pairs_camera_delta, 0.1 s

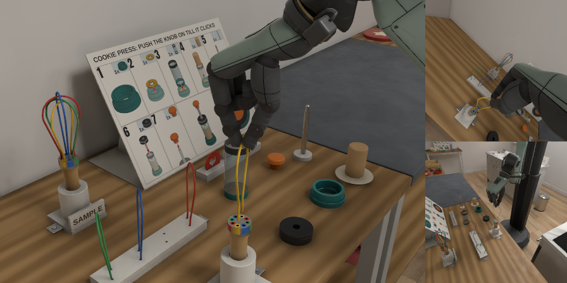R 39 -9 647, -1 89 46, -88 -23 42, 0, tips 19 45 148, 22 62 150, 8 54 76, -13 52 68. Camera 567, 0 -89 -46

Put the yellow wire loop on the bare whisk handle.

position x=+0 y=+5 z=+3 rotation rx=+0.0 ry=+0.2 rz=+0.3 grip=+1 thumb thumb_x=+1 thumb_y=+9 thumb_z=-3 index index_x=+2 index_y=-9 index_z=-4 middle middle_x=+0 middle_y=+0 middle_z=+0 ring ring_x=+0 ring_y=+0 ring_z=+0
